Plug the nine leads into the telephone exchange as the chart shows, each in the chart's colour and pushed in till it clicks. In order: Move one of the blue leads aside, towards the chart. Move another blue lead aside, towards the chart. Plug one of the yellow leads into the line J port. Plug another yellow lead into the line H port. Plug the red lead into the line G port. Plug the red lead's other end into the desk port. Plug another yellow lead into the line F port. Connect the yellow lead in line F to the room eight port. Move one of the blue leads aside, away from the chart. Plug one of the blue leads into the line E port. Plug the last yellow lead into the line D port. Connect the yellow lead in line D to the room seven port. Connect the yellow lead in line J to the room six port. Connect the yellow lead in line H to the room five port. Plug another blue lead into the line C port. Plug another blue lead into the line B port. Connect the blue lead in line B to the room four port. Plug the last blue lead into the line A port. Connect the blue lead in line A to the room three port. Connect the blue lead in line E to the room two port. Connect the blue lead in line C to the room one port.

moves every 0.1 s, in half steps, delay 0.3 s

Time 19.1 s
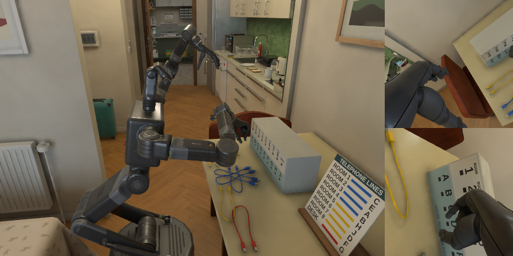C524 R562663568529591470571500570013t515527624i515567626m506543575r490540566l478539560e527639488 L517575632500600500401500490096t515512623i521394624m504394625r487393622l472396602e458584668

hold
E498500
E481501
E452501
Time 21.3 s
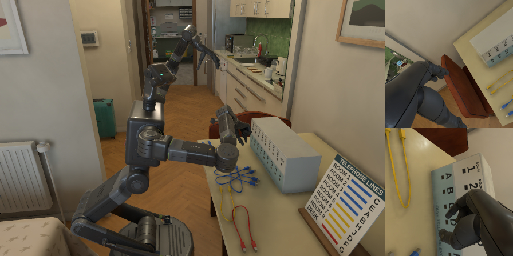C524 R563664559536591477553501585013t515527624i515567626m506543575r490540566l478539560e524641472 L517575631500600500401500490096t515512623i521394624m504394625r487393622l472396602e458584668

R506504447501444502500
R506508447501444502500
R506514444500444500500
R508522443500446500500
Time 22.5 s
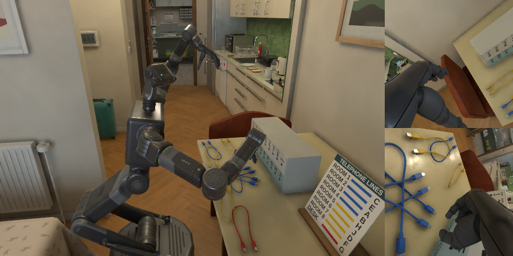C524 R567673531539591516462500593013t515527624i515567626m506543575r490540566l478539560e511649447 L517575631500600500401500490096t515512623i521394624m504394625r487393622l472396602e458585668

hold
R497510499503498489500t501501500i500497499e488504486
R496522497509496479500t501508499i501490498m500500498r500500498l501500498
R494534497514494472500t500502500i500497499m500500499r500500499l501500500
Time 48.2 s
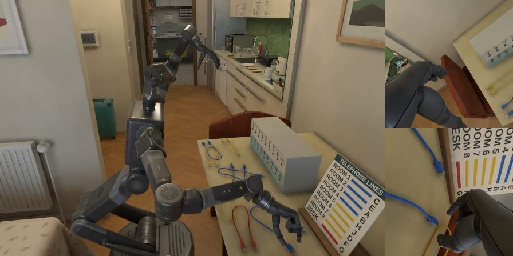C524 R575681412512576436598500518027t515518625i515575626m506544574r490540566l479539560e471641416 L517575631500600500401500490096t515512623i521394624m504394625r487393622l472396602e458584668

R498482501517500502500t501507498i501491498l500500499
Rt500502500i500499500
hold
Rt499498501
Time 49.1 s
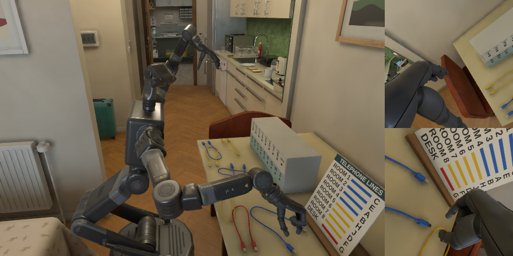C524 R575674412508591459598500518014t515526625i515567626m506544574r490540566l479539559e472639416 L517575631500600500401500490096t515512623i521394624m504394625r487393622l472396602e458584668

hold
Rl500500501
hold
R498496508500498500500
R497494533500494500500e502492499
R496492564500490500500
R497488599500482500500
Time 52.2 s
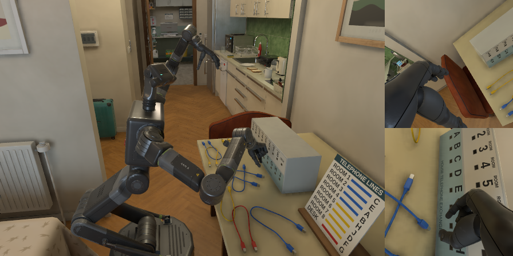C524 R575674523538591481545500590014t515527625i515567626m506544574r490540566l478539560e509656448 L517575631500600500401500490096t515512623i521394624m504394625r487393622l472396602e458584668

R500498496
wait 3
R497510499495502491500t500503499i500497499
R496524500490502481500t501509498i501492498m500500499r500500499l501501498
R492534502485502472500t500503499i500497499m500499500r500501500l501500500
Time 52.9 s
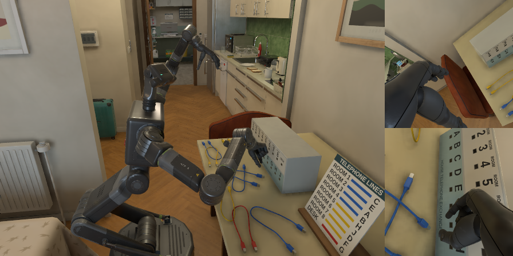C524 R575674523538591481545500590014t515527625i515567626m506544574r490540566l478539560e509656448 L517575631500600500401500490096t515512623i521394624m504394625r487393622l472396602e458584668

R492538502485504467500t501508498i501493498m500500498r500500499l500500498
R492542502486504469500t501513496i502488496m500500497r500500497l500500497
R495542503485502472500t501515495i502486495m500500497r500500497l501500497
R496540502489502479500t499492503i498508503m500500502r500500502l500500502
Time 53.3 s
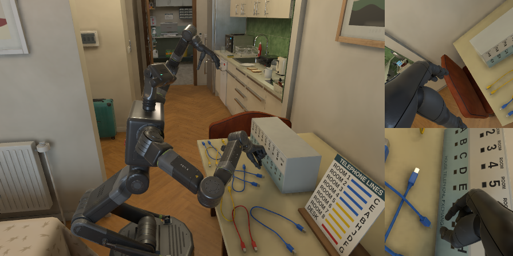C524 R575678523548584475546501589005t515533623i516561624m507544574r490540565l479539559e507659447 L517575631500600500401500490096t515512623i521394624m504394625r487393622l472396602e458584668

R496534500492502486500t499488504m500500502r500500502l500500502
R496524500495500491500m500500502r500500502l500500502e493510499
R497514499497500495500m500500501r500500501l500500501
R499504498
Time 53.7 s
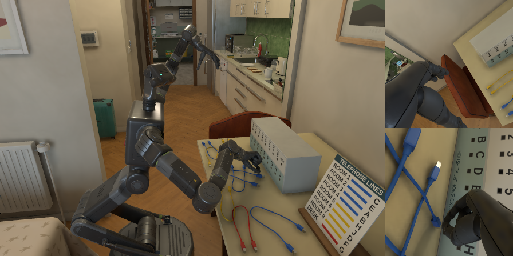C524 R575687523563569465548500588000t516540621i517554622m507544571r490540563l479539557e504666448 L517575631500600500401500490096t515512623i521394624m504394625r487393622l472396602e458584668

hold
R500498500
Rt500507500i501494500
hold
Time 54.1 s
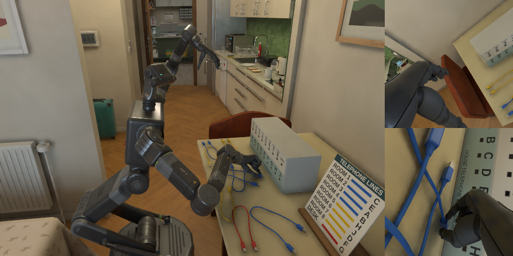C524 R574691523566566464548500588009t515530625i515564626m507544574r490540566l478539560e502668448 L517575631500600500401500490096t515512623i521394624m504394625r487393622l472396602e458584668

Rt500507500i501494500
Ri501494500
Rt501510497i502490497m500500499r500500499l501500499
Rt502520492i503480491m500500497r500500497l501500497
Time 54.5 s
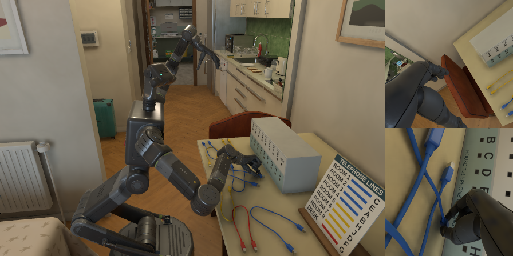C524 R574691523566566464548500588002t515535625i516560626m507544574r490540566l478539560e503668448 L517575631500600500401500490096t515512623i521394624m504394625r487393622l472396602e458584668

Rt503528487i504474486
Rm500500497r500500497l501500497
Rt503527488i505474488m500500497r500500497l501501497
Rm500500497
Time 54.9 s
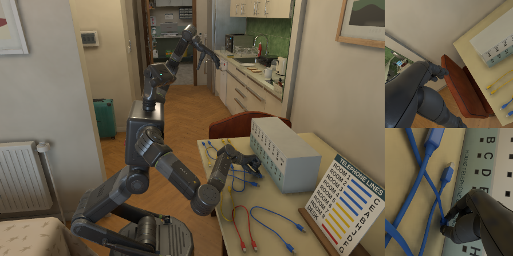C524 R575691523566566464548500588000t515537624i516557625m507544572r490540564l479539557e503668448 L517575631500600500401500490096t515512623i521394624m504394625r487393622l472396602e458584668

Rt505526489m500500497r500500497l500500498
Rm500500497r500501497l500500498
hold
Rm500500497r500501498l500501498
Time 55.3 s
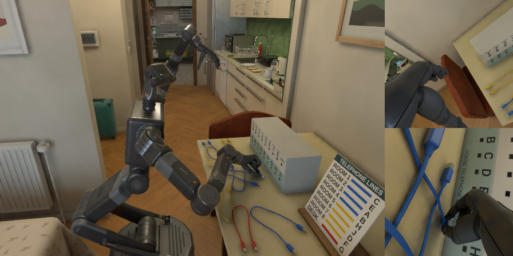C524 R575691523566566464548500588000t513538624i516558626m507544568r490540560l479540554e503668448 L517575631500600500401500490096t515512623i521394624m504394625r487393622l472396602e458584668

R493486508t506528487i505471486m500500497r500501498
R483464523
R475446550502498499500t506529487m500501498r499501499l500501499
R467438582500496500500r499501499
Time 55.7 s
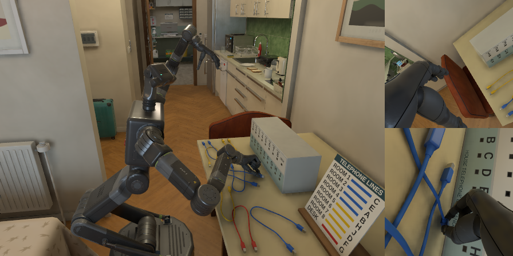C524 R574691523566566463548500588000t514537624i516558626m507544565r490541558l479540552e503668448 L517575631500600500401500490096t515512623i521394624m504394625r487393622l472396602e458584668

R466446605500490500500i505471485
R468466617500486500500r500501499
R470472621500482500500e541492594
R470462614500478500500
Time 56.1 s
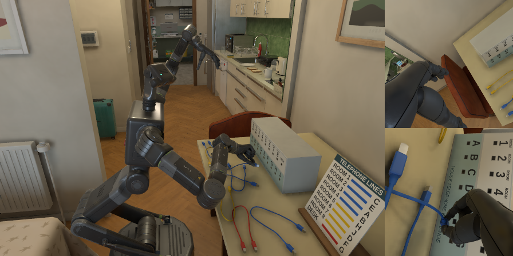C524 R569679537567566466546500589000t514537624i517558626m507545563r490542556l478541551e509667456 L517575631500600500401500490096t515512623i521394624m504394625r487393622l472396602e458584668

R471434593500476500500
R472404558502474499500
R475382518500472496500
R479374486499472489500
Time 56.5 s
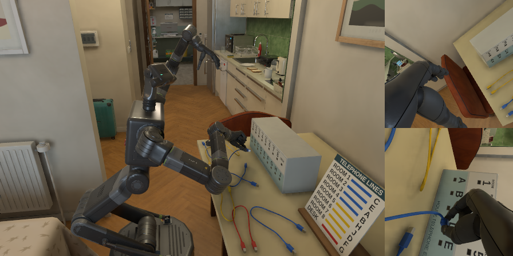C524 R563672562571566475533500594000t514537624i516558625m507545563r490543556l478541551e518665476 L517575632500600500401500490096t515512623i521394624m504394625r487393622l472396602e458584668

R481372469499472482500
R486376465499472473500t507529487
R489376463498472467500
R493378461500474466500
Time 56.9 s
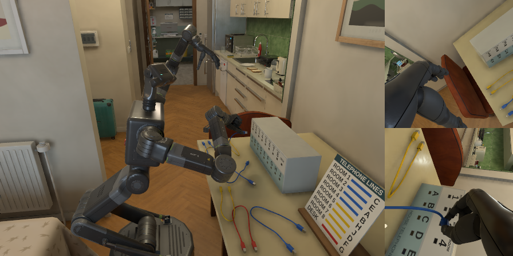C524 R558647566578561490513500599000t514537624i516558625m507545563r490543556l478541551e523653480 L517575631500600500401500490096t515512623i521394624m504394625r487393622l472396602e458584668

R496376459503474467500
R501380459504474466500
R506378456506474465500
R510380456507476467500
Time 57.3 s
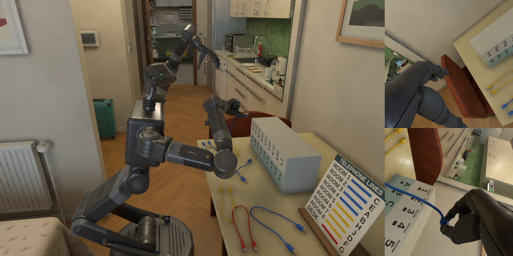C524 R557620559591541507493500600000t516537624i516557625m507545563r490543556l478541551e524642470 L517575632500600500401500490096t515512623i521394624m504394625r487393622l472396602e458584668

R513382457506480469500
R516386457508482473500
R512400464507486480500
R508428473504490491500
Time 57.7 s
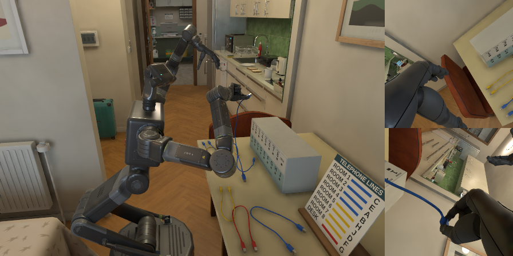C524 R559593551595517526474500597000t517537624i516557625m507545563r490543556l478541551e521634459 L517575631500600500401500490096t515512623i521394624m504394625r487393622l472396602e458584668

R503458485501494497500
R501482493
hold
hold
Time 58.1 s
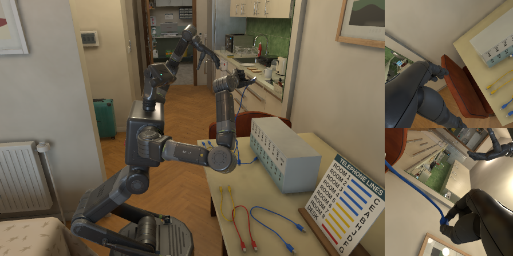C524 R561575545593505535465499594000t517537624i516557625m507545563r490543556l478541551e519628456 L517575631500600500401500490096t515512623i521394624m504394625r487393622l472396602e458584668

Rt503529487
hold
R497500499
hold
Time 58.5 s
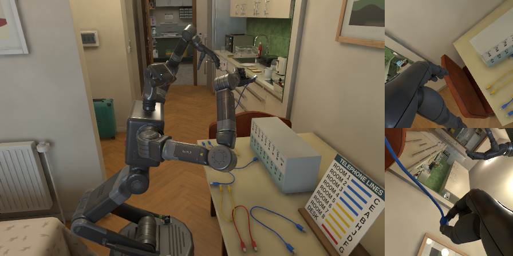C524 R562574544593505536464500593000t517537624i516557625m507545563r490543556l478541551e519627456 L517575631500600500401500490096t515512623i521394624m504394625r487393622l472396602e458584668

hold
hold
hold
hold
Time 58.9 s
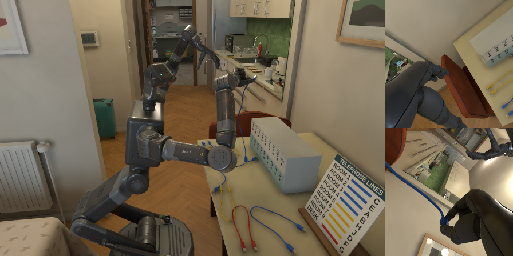C524 R562574544593505536464500593000t517537624i516557625m507545563r490543556l478541551e519627456 L517575631500600500401500490096t515512623i521394624m504394625r487393622l472396602e458584668

hold
hold
hold
hold
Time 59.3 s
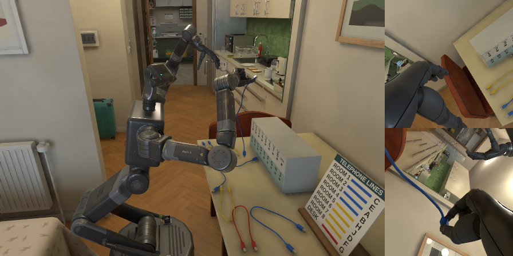C524 R562574544593505536464500593000t517537624i516557625m507545563r490543556l478541551e519627456 L517575631500600500401500490096t515512623i521394624m504394625r487393622l472396602e458584668

Rt502529487
hold
hold
hold
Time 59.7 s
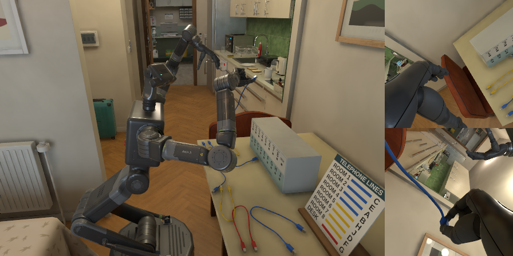C524 R562574544593505536464500593000t517537624i516557625m507545563r490543556l478541551e519627456 L517575631500600500401500490096t515512623i521394624m504394625r487393622l472396602e458584668

hold
hold
hold
hold
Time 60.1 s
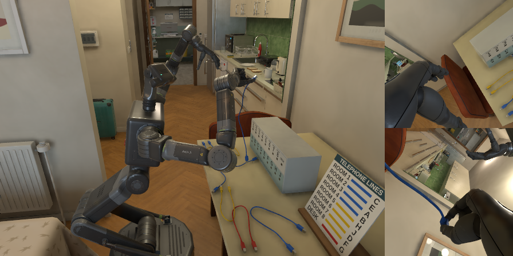C524 R562574544593505536464500593000t516537624i516557625m507545563r490543556l478541551e519627456 L517575631500600500401500490096t515512623i521394624m504394625r487393622l472396602e458584668

hold
hold
hold
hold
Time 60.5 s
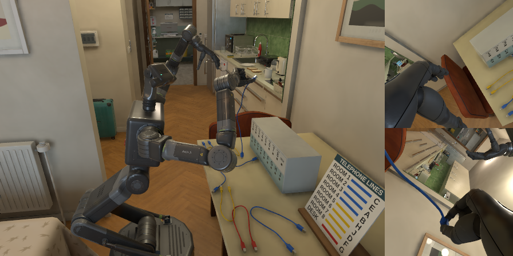C524 R562574544593505536464500593000t516537624i516557625m507545563r490543556l478541551e519627456 L517575631500600500401500490096t515512623i521394624m504394625r487393622l472396602e458584668

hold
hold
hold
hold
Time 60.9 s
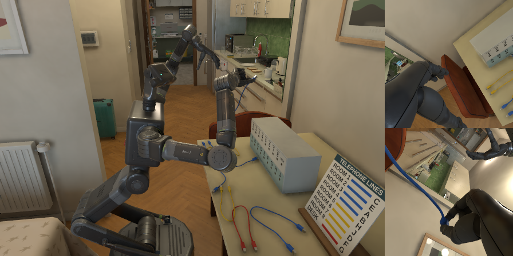C524 R562574544593505536464500593000t516537624i516557625m507545563r490543556l478541551e519627456 L517575631500600500401500490096t515512623i521394624m504394625r487393622l472396602e458584668

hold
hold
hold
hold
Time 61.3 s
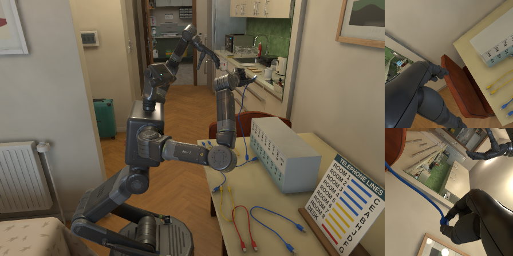C524 R562574544593505536464500593000t516537624i516557625m507545563r490543556l478541551e519627456 L517575631500600500401500490096t515512623i521394624m504394625r487393622l472396602e458584668

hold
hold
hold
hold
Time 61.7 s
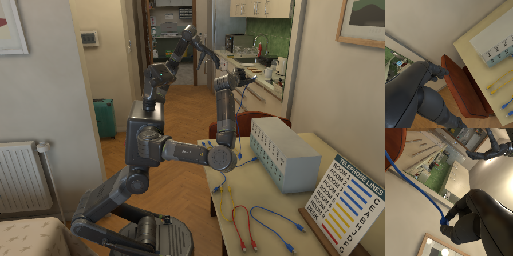C524 R562574544593505536464500593000t516537624i516557625m507545563r490543556l478541551e519627456 L517575631500600500401500490096t515512623i521394624m504394625r487393622l472396602e458584668

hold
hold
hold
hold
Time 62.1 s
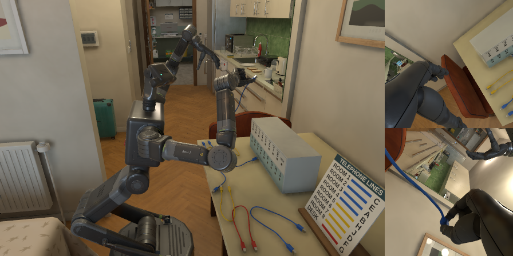C524 R562574544593505536464500593000t516537624i516557625m507545563r490543556l478541551e519627456 L517575631500600500401500490096t515512623i521394624m504394625r487393622l472396602e458584668

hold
R499498489
R498498479t502529487i506471485
R499498460
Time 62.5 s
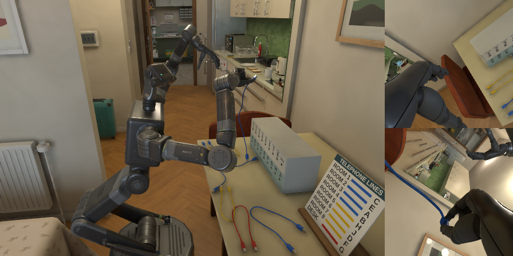C524 R562574544593505536464500593000t516537624i516557625m507545563r490543556l478541551e519627456 L517575631500600500401500490096t515512623i521394624m504394625r487393622l472396602e458584668

R499498444500502500500
R500498425500506500500
R501498409500510500500
R503498392500520500500
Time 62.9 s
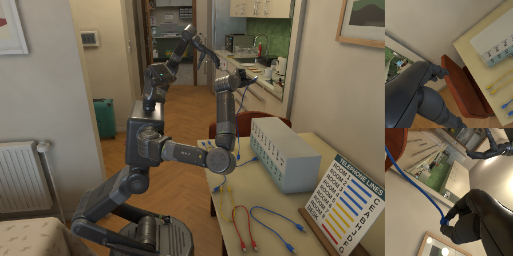C524 R562574539593505535465500594000t516537624i516557625m507545563r490543556l478541551e518628453 L517575631500600500401500490096t515512623i521394624m504394625r487393622l472396602e458584668

R503498376500532500500
R503498367500544500500
R506498363498552501500
R512498362498558501500
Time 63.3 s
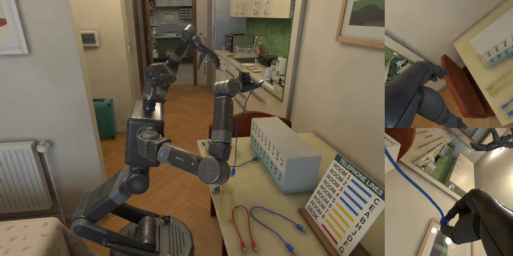C524 R563574517597505524476500597000t515537624i516557625m507545563r490543556l478541551e510631442 L517575631500600500401500490096t515512623i521394624m504394625r487393622l472396602e458584668

R516498362500562500500
R524498362500564500500
R528496362500566500500
R535496363500566500500
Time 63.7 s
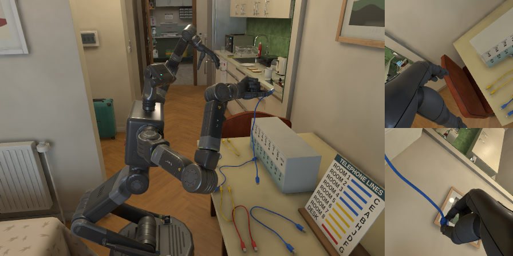C524 R565574486599505485515500599000t515537624i516557625m507545563r490543556l478541551e497630429 L517575631500600500401500490096t515512623i521394624m504394625r487393622l472396602e458584668

R542498366500564500500
R544500372500560500500
R545498376500556500500
R541498387500550500500e515490510
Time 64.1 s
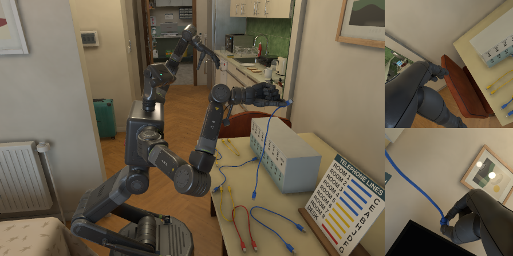C524 R572574454581505441559500581000t515537624i516557625m507545563r490543556l478541551e491628424 L517575631500600500401500490096t515512623i521394624m504394625r487393622l472396602e458584668

R537498400500540500500e515488510
R530496416497532499500e516494512
R526498429497524499500
R522498445500518500500
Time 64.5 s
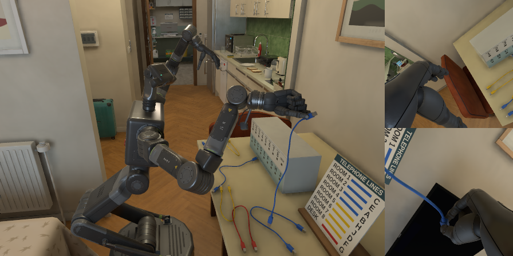C524 R580575427552506415585500552000t515537624i516557625m507545563r490543556l478541551e493627426 L517575631500600500401500490096t515512623i521394624m504394625r487393622l472396602e458585668

R517502457500514500500
R509522475
R502546492500504500500
R494570510508502502500
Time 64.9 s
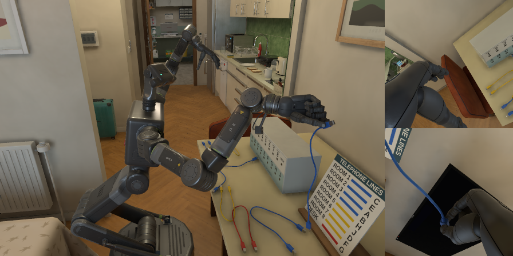C524 R585575410536506407593500536000t515537624i516557625m507545563r490543556l478541551e497625429 L517575631500600500401500490096t515512623i521394624m504394625r487393622l472396602e458584668

R488586529517502507500
R483586548523500508500
R480580563523500508500
R475568572520500507500
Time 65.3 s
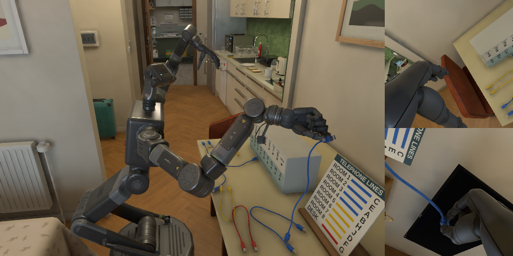C524 R585587411534510406594500534000t515537624i516557625m507545563r490543556l478541551e494630426 L517575631500600500401500490096t515512623i521394624m504394625r487393622l472396602e458584668

R473562580519500506500
R472558583517500507500e508514507
R472560583517500507500e512514509
R475566575520502507500
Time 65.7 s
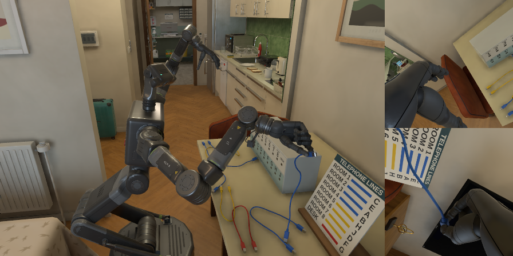C524 R580604424533526409594500534000t515537624i516557625m507545563r490543556l478541551e492635425 L517575631500600500401500490096t515512623i521394624m504394625r487393622l472396602e458584668

R480574563523502508500
R488584541524500510500
R494594519525500509500
R505594488527500508500
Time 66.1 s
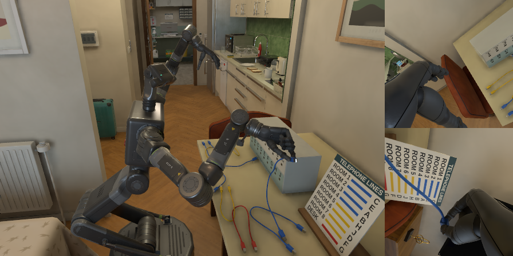C524 R575621443531542414594500534000t515537624i516557625m507545563r490543556l478541551e494641427 L517575631500600500401500490096t515512623i521394624m504394625r487393622l472396602e458585668

R513590466525500509500
R520586448521500509500
R523584442517500507500
R522582440e459502479
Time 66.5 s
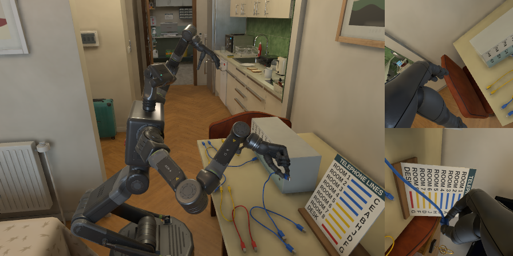C524 R576643442527559424594500534000t515537624i516557625m507545563r490543556l478541551e488646424 L517575631500600500401500490096t515512623i521394624m504394625r487393622l472396602e458585668

R521582441
R521582441
R522584443
R521584446
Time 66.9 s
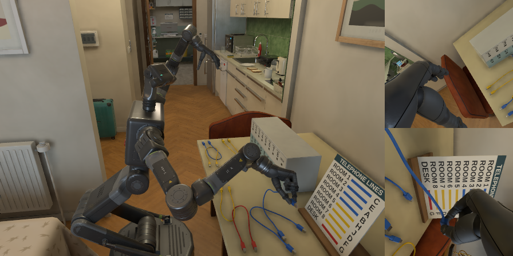C524 R580660431525566429594501533000t515537624i516557625m507545563r490543556l478541551e481648421 L517575631500600500401500490096t515512623i521394624m504394625r487393622l472396602e458585668

R518584449
R513572461
R510558467
R507540478
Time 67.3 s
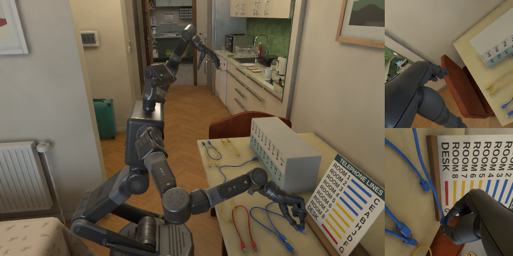C524 R586681417525566429594501533000t515537624i516557625m507545563r490543556l478541551e477651420 L517575631500600500401500490096t515512623i521394624m504394625r487393622l472396602e458585668

R503522489
R500508496
R497500499502500499500
hold
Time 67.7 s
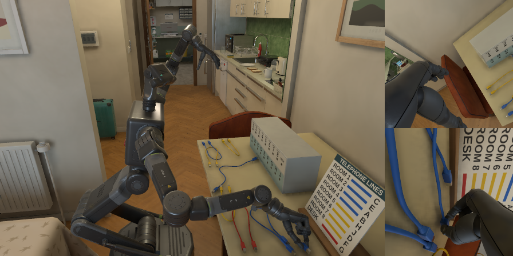C524 R587690412525565429594500534000t515537624i516557625m507545563r490543556l478541551e477654421 L517575631500600500401500490096t515512623i521394624m504394625r487393622l472396602e458585668

hold
Rt502522491i504477490
Rt500508498i501492498
Rt500499500i499500500
